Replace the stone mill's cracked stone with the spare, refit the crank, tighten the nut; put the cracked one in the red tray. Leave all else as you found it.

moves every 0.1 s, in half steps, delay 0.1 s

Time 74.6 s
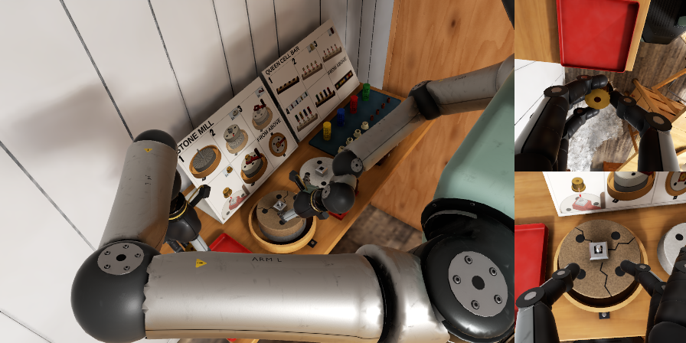C549 R493729412448572547566498575049t500465645i523599633m500533646r477600632e589670443 L441687357500600500577500436027t500520644i523499644m500476647r477493645e456591289

R472532523t500504500m500495500
R482522516t500505500
R496512509t500504500m500495500
Rt500504500m500496500
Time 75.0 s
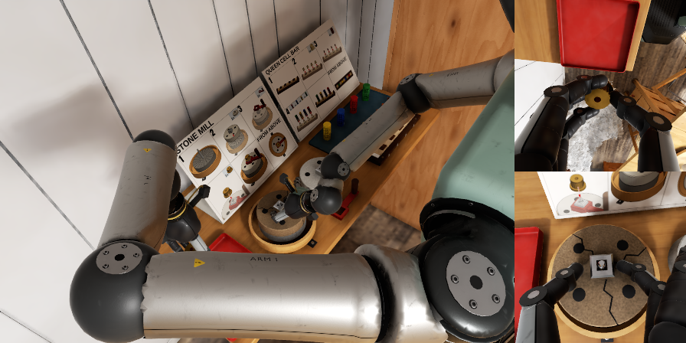C549 R487736416448572547566498576040t500470645i523598633m500528646r477600632e582664444 L440688357500600500577500436027t500520644i523499644m500476647r477493645e456591289

Rt500504500m500496500
Rt500504500m500496500
R502498500t500504500m500496500
Rt500504500m500496500
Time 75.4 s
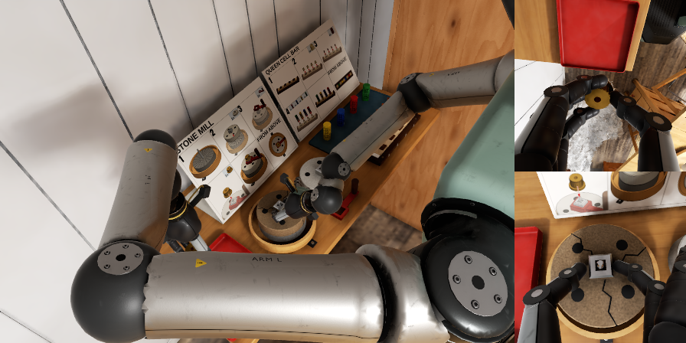C549 R488736417448572547565498576032t500474645i523598633m500523646r477600632e582664444 L441687357500600500577500436027t500520644i523499644m500476647r477493645e456591289

Rt500504500m500501500
Rt500504500m500501500
Rt500504500 Lt500491498m500515495r500501500
Rt500502500i500504496m500495499
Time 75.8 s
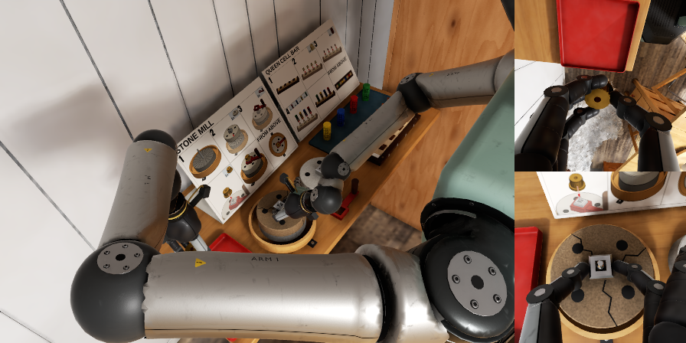C549 R488736417448572547565498576028t500477645i523598633m500524647r477600632e582664444 L441687357500600500577500436027t500520644i523499644m500476647r477493645e456591289

Rt500511496i500502498m500481494r500501499
Rt500519492i500499501m500469486r500498502
Rt500523490i500496503m500465483r500494504
Rt500523490i500495504m500465483r500493505
R502496498i500494504r500494505
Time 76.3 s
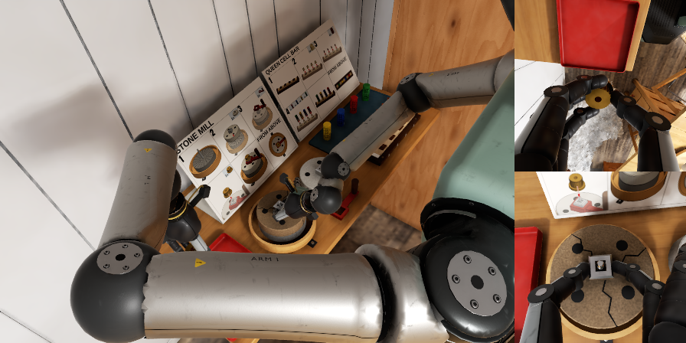C549 R488736417448572547565498576023t500479644i523596635m500521646r477597634e582664444 L441687358500600500577500436027t500520645i523499644m500476647r477493646e456591289

R502494498502500500500i500494504r500493504
R502492498502500498500r500493504
R502488498502500498500i500495503r500494504 Lt500489496i500501500m500515495
R502484498i500495503r500493504
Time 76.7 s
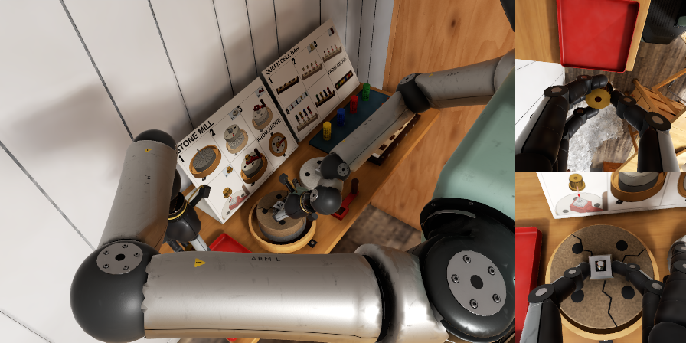C549 R488736417449572547565497576023t500479644i523589640m500521646r477588640e581664443 L440687358500600500577500436027t500520645i523499644m500476647r477493646e456591289

R502476498502500500500
R502468498i500496502r500496502
R505468497r500497501
R508488493t500514495m500477488
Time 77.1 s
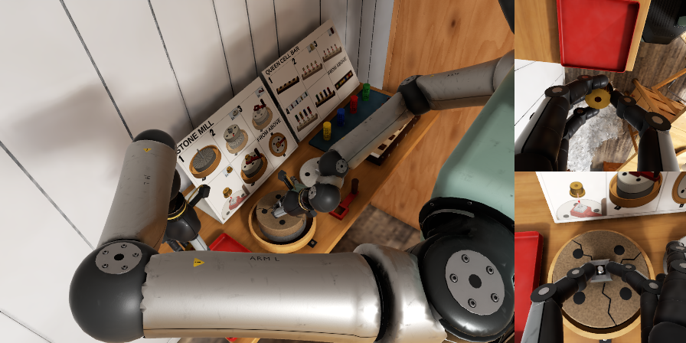C549 R487731417449571549566496575001t500490641i523585642m500509642r477582644e583665443 L440687358500600500577500436027t500520645i523500644m500476647r477493646e456591289

R501496494t500509497i500498501m500480490r500498501
R501498496i500498501m500480489r500498501
Rt500510496i500498501m500480490
Rt500493505i500521486m500507505r500523485
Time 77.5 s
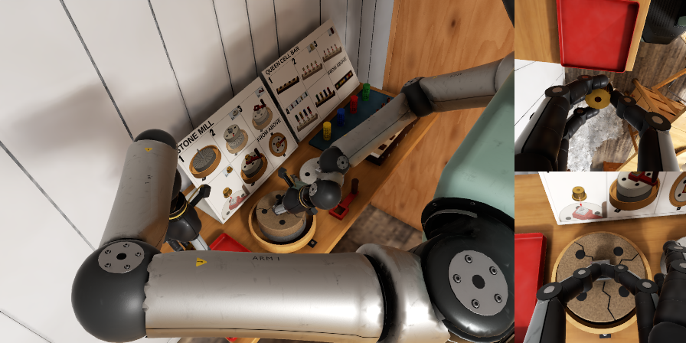C549 R487729417449571548566496575000t500494640i523582644m500505642r477580644e583666443 L441687358500600500577500436027t500520645i523500644m500476647r477493646e456591289

Rt500496505m500504505
Rt500497504m500503504
Rt500501502m500500503
R502500500500500500500t500504500m500499502
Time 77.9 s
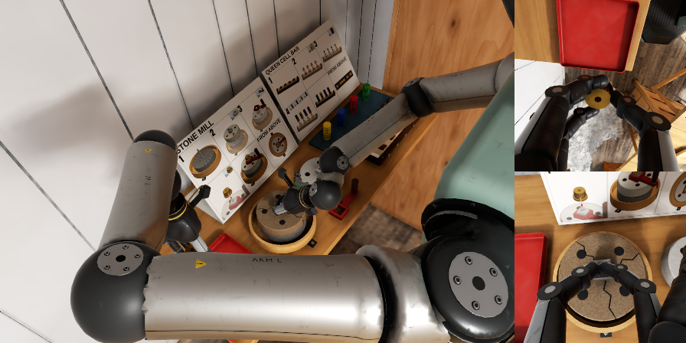C549 R487729416449571548565496575000t500489645i523600631m500506645r477600632e583667442 L441687357500600500577500436027t500520645i523500644m500476647r477493646e456591289

Rm500500501
Rt500511495i500498502m500487494r500499501
R504502501t500519490i500494505m500474485r500496504
Rt500524486m500468478r500492506
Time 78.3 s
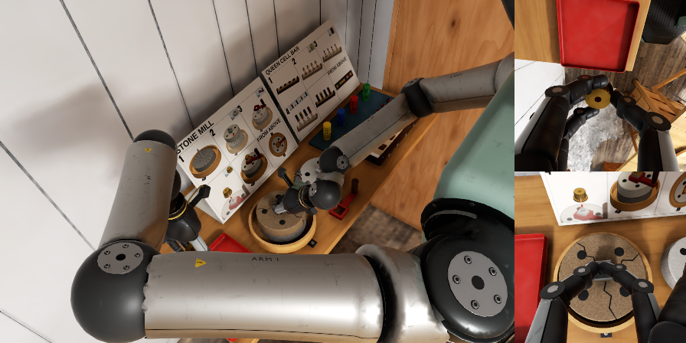C549 R487729416449571548566496575000t500491645i523602629m500505646r477602630e583667442 L440688357500600500577500436027t500520645i523500644m500476647r477493646e456591289

R506496499t500519488m500473481r500494505
R507486495t500500496i500501499m500494493r500499501
R513472497t500482500i500505496m500522501r500505496
R527458498t500469501i500506495m500532502r500506494
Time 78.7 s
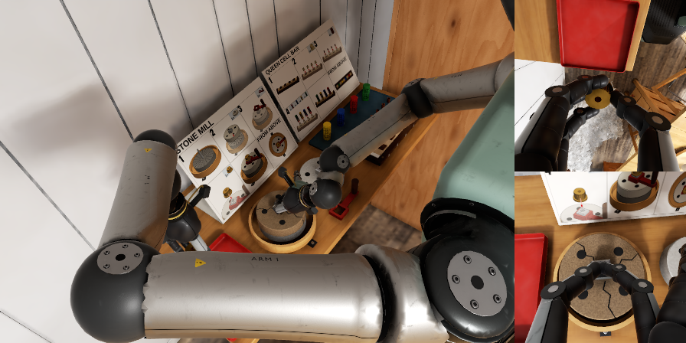C549 R488727416449571548565496576000t500493644i523597634m500504645r477596635e584668442 L440687357500600500577500436027t500520645i523500644m500476647r477493646e456591289

R545448502498500502500m500533504
R562444508496500501500t500478501m500521501
R568444515498500502500t500489500m500509500
R562452516498502502500m500502500
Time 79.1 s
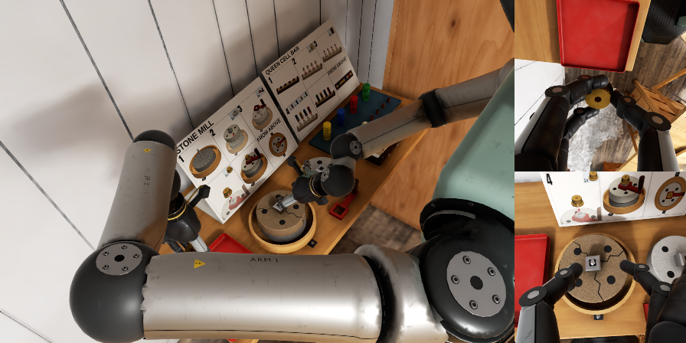C549 R496717416448572546565498576051t500466645i523602629m500535647r477598633e597676439 L440687357500600500577500436027t500520645i523500644m500476647r477493646e456591289

R549462511t500498500
R533474507r500504496
R520482504500500502500e518514484
Rt500501500
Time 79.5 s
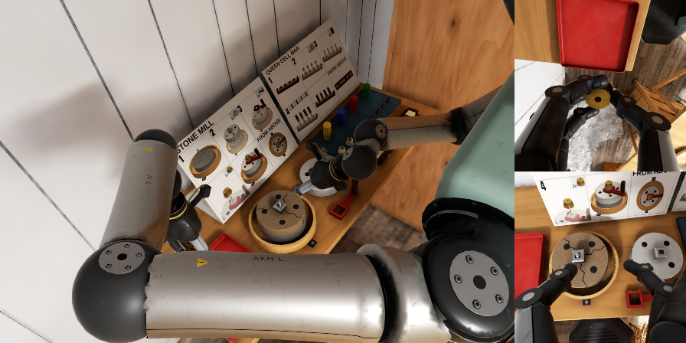C549 R506709419448572546566500575058t500461645i523603629m500537647r477598633e611685431 L441687357500600500577500436027t500520645i523500644m500476647r477493646e456591289

Rr500506494
Rm500499499
hold
Rm500499500r500504496
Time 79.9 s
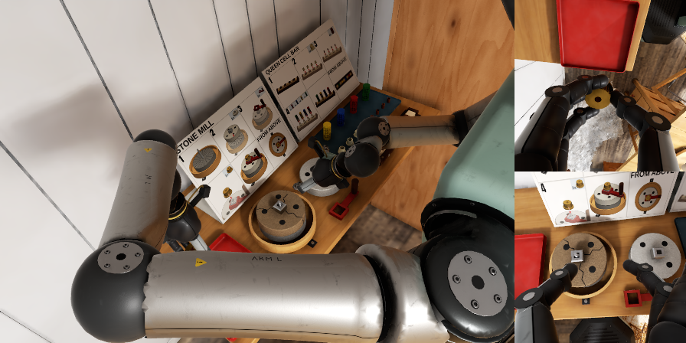C549 R507708420448572545566500575057t500462645i523603629m500536646r477599632e612686430 L441687358500600500577500436027t500520645i523500644m500476647r477493646e456591289

R503500497498502502500
R501502494495504503500
R500504490490508506500
R499506487484512509500
R498510483479516510500r500504496
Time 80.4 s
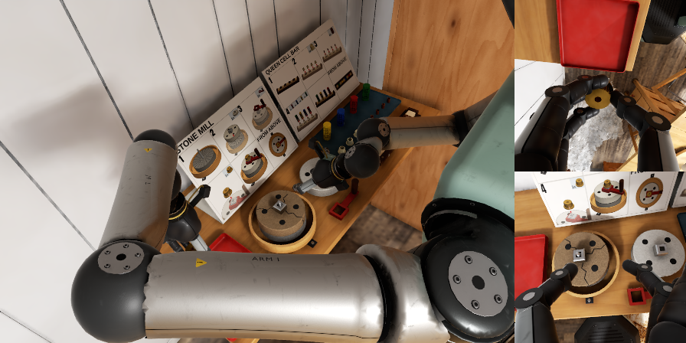C549 R507709418447573544568505573057t500462645i523603629m500536647r477598633e611686430 L441687357500600500577500436027t500520645i523500644m500476647r477493646e456591289

R495512476475520513500
R494510472472522516500
R492512470467526517500
R490514469461530518500r500504496
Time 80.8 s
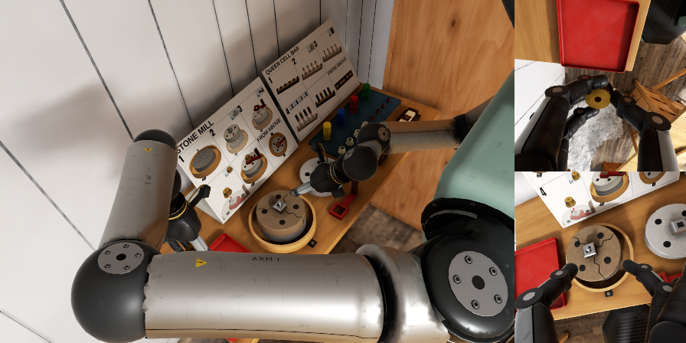C549 R505711413447576538577524559057t500462645i523603629m500536647r477598633e612687428 L441687357500600500577500436027t500520645i523500644m500476647r477493646e456591289

R489514465457534519500
R488514462454538521500
R486512460452542522500e498508483
R485512458448546521500r500504496e498510479
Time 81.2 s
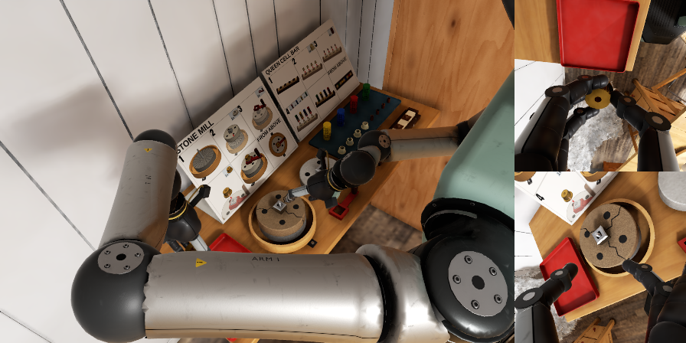C549 R502715405444579527583549526056t500462645i523603629m500536647r477598633e613690424 L441687357500600500577500436027t500520645i523500644m500476647r477493646e456591289

R482510459444550522500e505510477
R482510459440554521500e506512475
R481508459438556521500e504514472
R478504460434558520500r500504496e505514470
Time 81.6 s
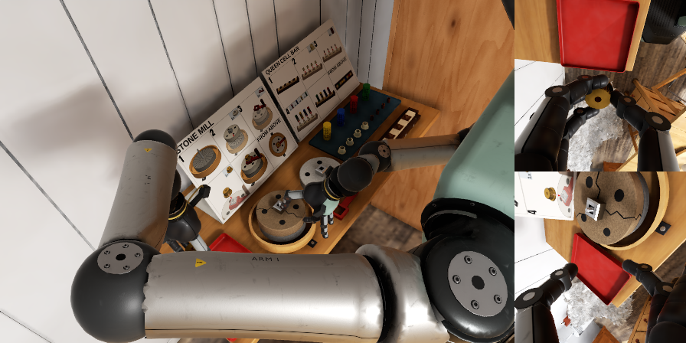C549 R498717396440579515573561471056t500462645i523603629m500536647r477598634e614692419 L441687357500600500577500436027t500520645i523500644m500476647r477493646e456591289

R480502463432560520500e507512469
R479502467430562519500e509512469
R478502470428564519500e509512469
R477498474426566518500r500504497e509512467
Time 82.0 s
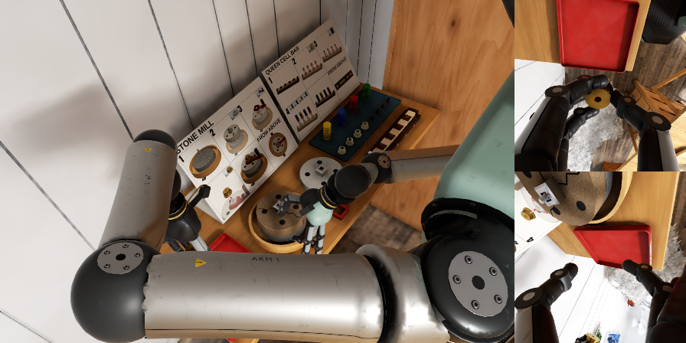C549 R492718387434575504539539416056t500462645i523603629m500536647r477597634e615695412 L441687357500600500577500436027t500520645i523500644m500476647r477493646e456591289

R478496479424568518500e510510465
R481496483424568518500e512510466
R484496490424566518500r500504496e509510467
R484498497422566518500e509508467
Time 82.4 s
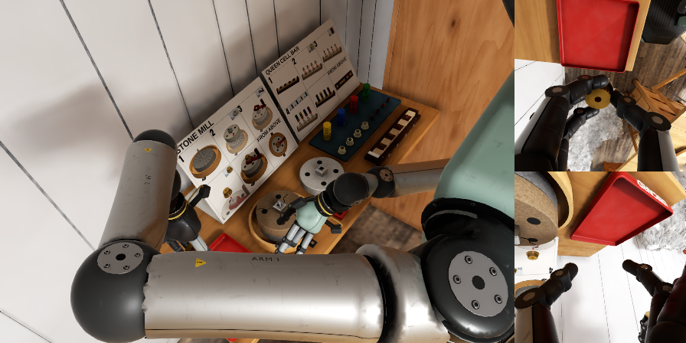C549 R487717382425566499488484402056t500462645i523603629m500536647r477599632e618697405 L441687357500600500577500436027t500520645i523500644m500476647r477493646e456591290

R487498501422566518500r500504497e510506465
R490498506424566518500e510506465
R495500511424566518500e510506465
R499502514426564520500r500501499e508504465
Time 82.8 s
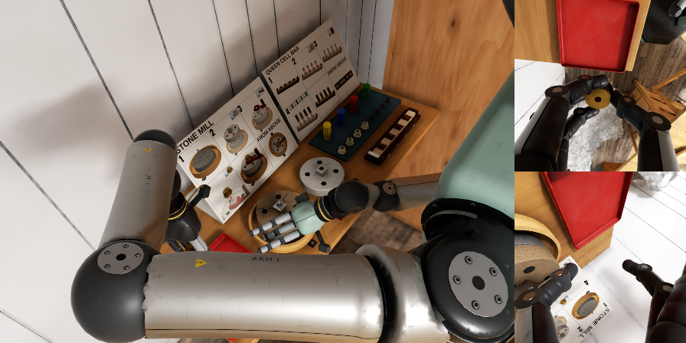C549 R483717383417556502452432444056t500462645i523603629m500536647r477601630e620699397 L441687357500600500577500436027t500520645i523500644m500476647r477493646e456591290

R502504519428564521500e507504467
R506504520432560522500e507502467
R511506523434558522500e507502467
R515508526436558523500e507502469
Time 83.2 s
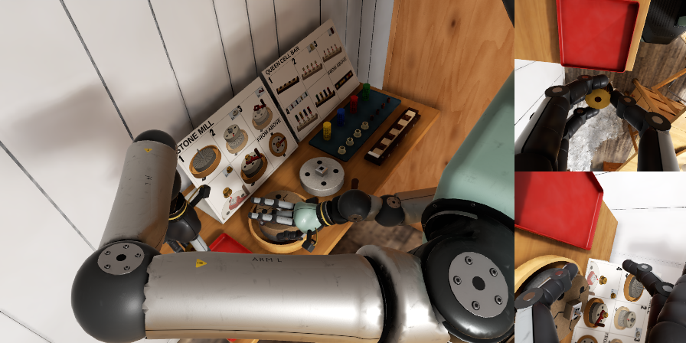C549 R482718387413548513453413514056t500462645i523603629m500536647r477602629e622700389 L441687357500600500577500436027t500520645i523500644m500476647r477493646e456591290

R519510525439554523500e505500468
R521510523443552524500e507500469
R525510524448550523500e505500470
R527510525452548524500e504498472
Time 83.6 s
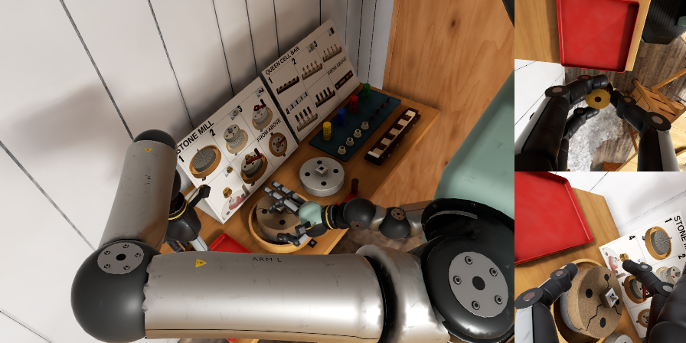C549 R485720393414543527485428567056t500462645i523603629m500536647r477602629e625700382 L441687357500600500577500436027t500520645i523500644m500476647r477493646e456591290

R528510523456546523500e504498474
R531512519460542522500e504498474
R531510519464538523500e503498476
R529508517469536522500e503498478
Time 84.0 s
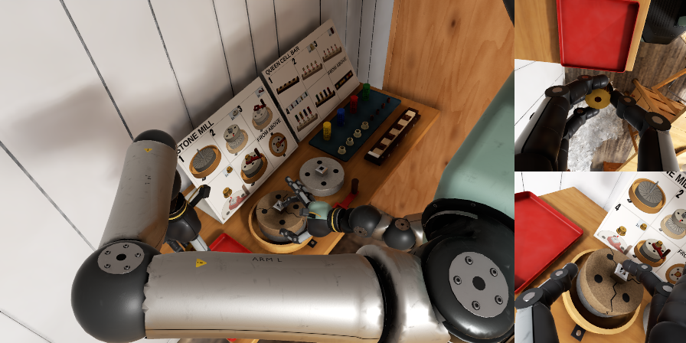C549 R491723398419541541522457587056t500462645i523603629m500536647r477602629e626699377 L441687357500600500577500436027t500520645i523500644m500476647r477493646e456591290

R529508515473534521500e500498480
R528508512478528518500e500498484
R526508512480524516500e501498486
R523506509482522515500e499498485
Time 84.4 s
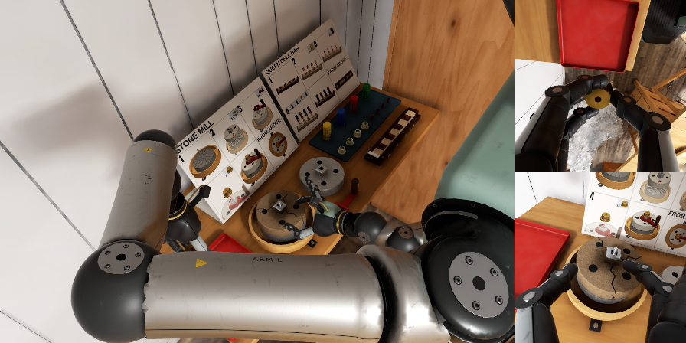C549 R497725402424540552548481585056t500462645i523603629m500536647r477602629e628699372 L441687357500600500577500436027t500520645i523500644m500476647r477493646e456591290

R519502508485518513500e499500487
R517502506490514510500e498500491
R515502505492512507500e497500493
R510500502495508505500e497498495
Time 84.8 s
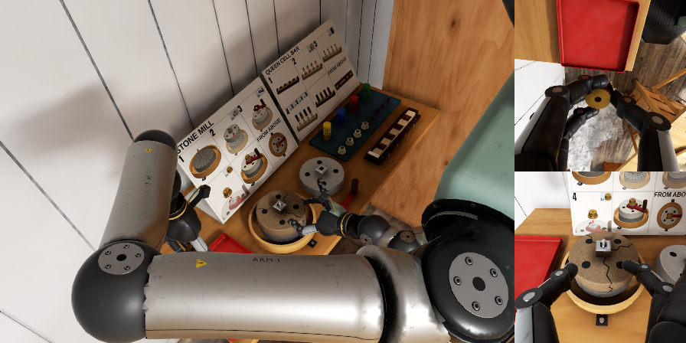C549 R501726404428539557561496579056t500462645i523603629m500536647r477602629e628699370 L441687357500600500577500436027t500520645i523500644m500476647r477493646e456591290

R506500501
hold
hold
hold
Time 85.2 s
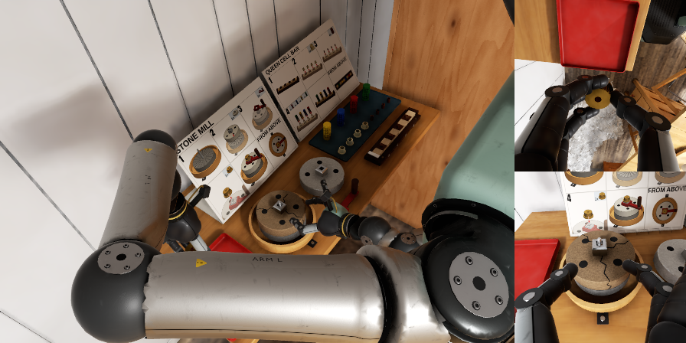C549 R502726404429539559564499577056t500462645i523603629m500536647r477602629e628698369 L441687357500600500577500436027t500520645i523500644m500476647r477493646e456591290

R485510513t500503500m500497500
R467522528t500505500m500495500
R454530539500502500500m500495500
R452532542t500505500m500495500
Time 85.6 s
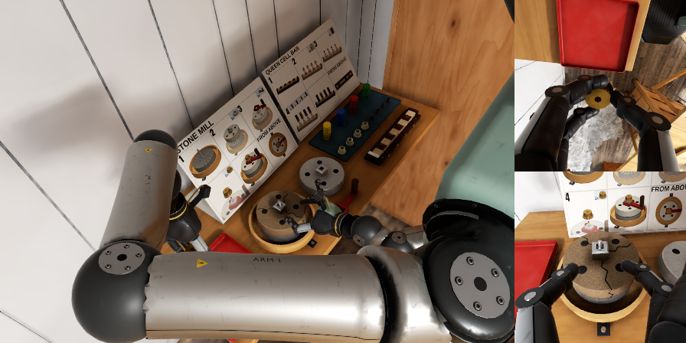C549 R497730408429539559564499577051t500464645i523603629m500533647r477602629e625699371 L441687357500600500577500436027t500520645i523500644m500476647r477493646e456591290

R459526538t500505500m500495500
R471518528t500505500m500494500
R484510519t500505500m500494500
R492504510t500505500m500494500
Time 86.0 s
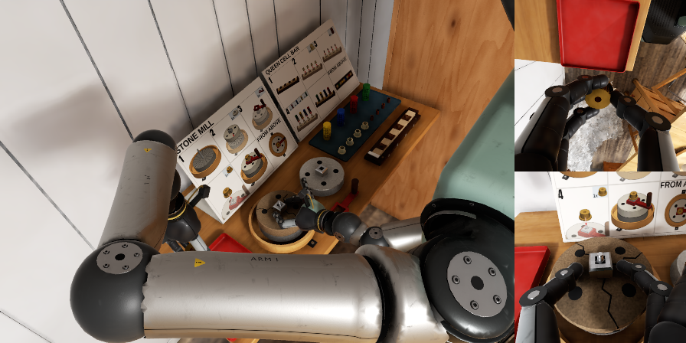C549 R488736416430539560565499576041t500469645i523603629m500528647r477602629e615700374 L440688357500600500577500436027t500520645i523500644m500476647r477493646e456591290

R497500505t500505500m500494500
Rt500505500m500494500
R502500500t500505500m500494500
Rt500505500m500499500
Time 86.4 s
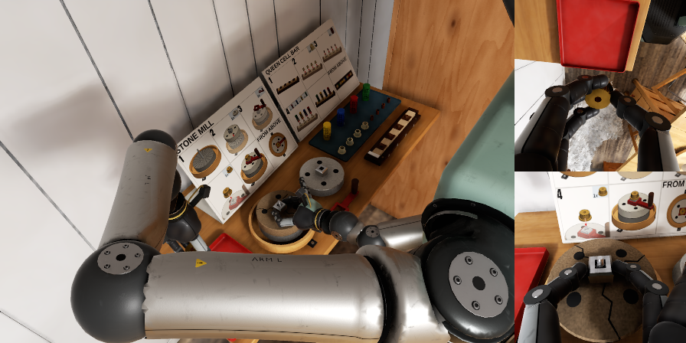C549 R487736417430539560564499576030t500474645i523603629m500522647r477602629e613700375 L441687357500600500577500436027t500520645i523500644m500476647r477493646e456591290

Rt500505500
Rt500501500m500497499
Rt500508497i500497502m500482494r500498502
Rt500516493i500494505m500469486r500494505
Rt500523490i500494505m500461480
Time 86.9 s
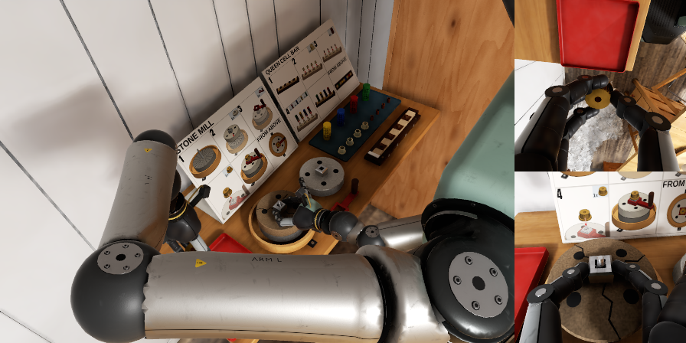C549 R486736417430539560565499576025t500478645i523601630m500521647r477602630e613700375 L441687357500600500577500436027t500520645i523500644m500476647r477493646e456591290

Ri500494505m500463480r500494505
Ri500494505r500494505
Ri500493505r500494505
Ri500493504r500493505
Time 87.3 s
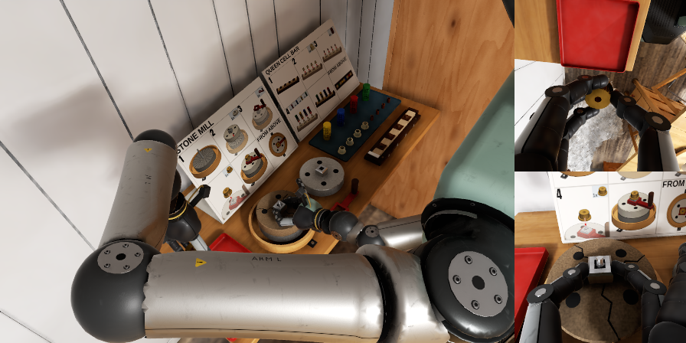C549 R486736417430539560565499576023t500478644i523594636m500520647r477595636e613700375 L441687357500600500577500436027t500520645i523500644m500476647r477493646e456591290

Ri500493504
Ri500493504
R502496498i500493504r500498501e496502507
R502494498i500493504r500497501
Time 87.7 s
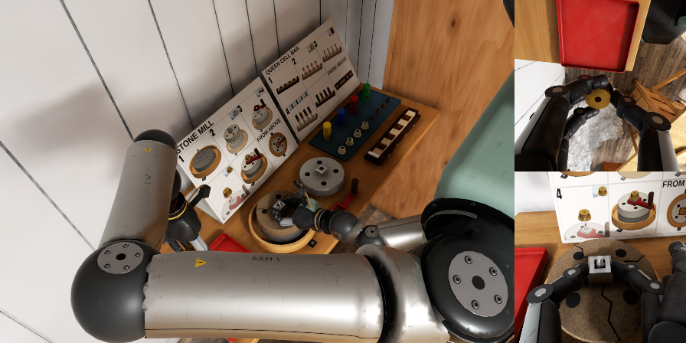C549 R486736417430539560565499576023t500478644i523586641m500520647r477589640e613700375 L441687357500600500577500436027t500520645i523500644m500476647r477493646e456591290

R502492498i500493503r500497502
R502490498m500464481r500496502
R502488498r500495503
R502486498502500500500r500498501
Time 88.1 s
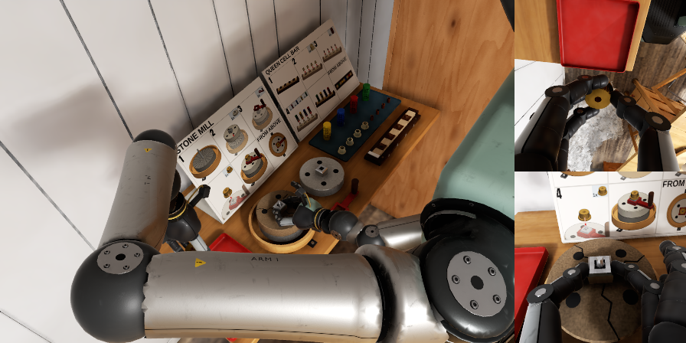C549 R486736417430540560564499576023t500478644i523578645m500520647r477585642e613700375 L440687358500600500577500436027t500520645i523500644m500476647r477493646e456591290

R502484498r500498501
R502482498
R502480500
R502480498
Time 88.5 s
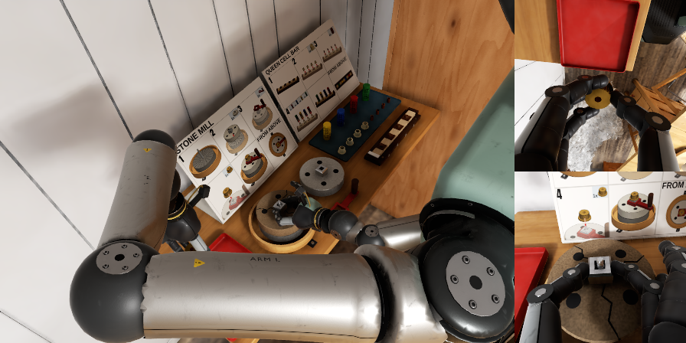C549 R486735417430540560565498576023t500478644i523578645m500519647r477582643e613700375 L440687358500600500577500436027t500520645i523500644m500476647r477493646e456591289

Rt500523490r500498501
R505482497
hold
hold
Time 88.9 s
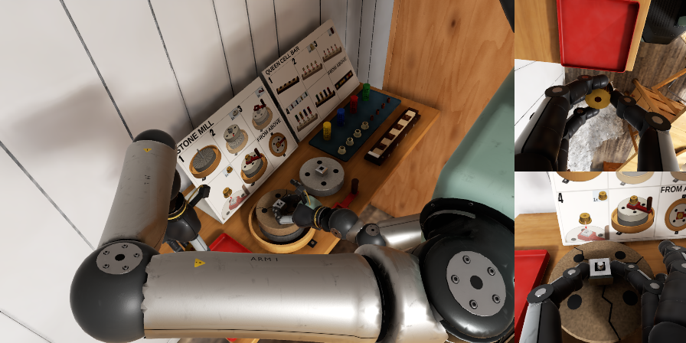C549 R486732417430538560565498576013t500482643i523578645m500513645r477581644e613700375 L440687358500600500577500436027t500520645i523500644m500476647r477493646e456591289

R503512495t500515494m500475486r500499500
Rt500510496m500481491
Rt500503499m500494498 L508500502500506500500
Rt500499500m500499499r500501500 L514504503500512500500
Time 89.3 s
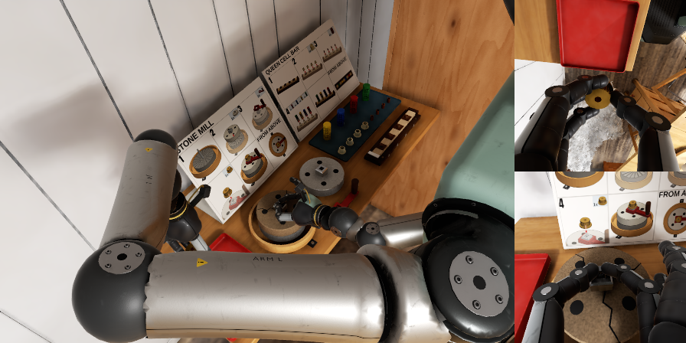C549 R486731417430538560565499576001t500489641i523578645m500509643r477580644e613700375 L441687357500600500576500436027t500520645i523500644m500476647r477493646e456591290

Rt500498500m500500499 L523508507500520500500
R507508495t500498500 L531512509500528500500
R512494494t500497500m500499499 L537514510500532500500
R514478491498498498500t500497500i500502499m500500499r500501499 L541516511500536500500
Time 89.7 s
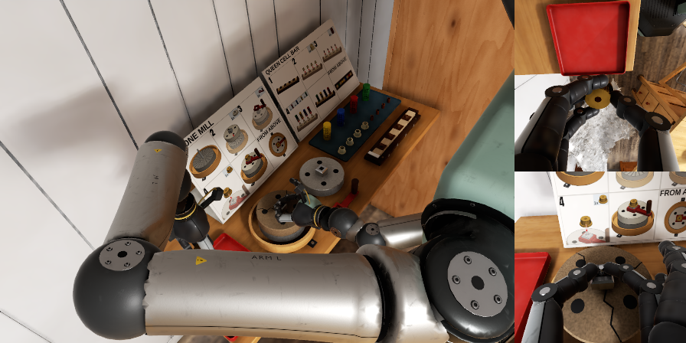C549 R486732417430538560565498576006t500488641i523578645m500512644r477581644e613700375 L446690359500600500564500423027t500520645i523500644m500476647r477493646e456592291

R518468492501494496500 L542516513500536500500
R519468498502488492500t500498501i500507497m500503500r500506496 L540516513500536500500e500498520
R516482510503480488500t500496502i500512493m500505502r500513492 L540516513500538500500e501496523
R513494517503474486500t500495503i500514492m500507503r500513492 L540516513502536500500t500488496m500514496
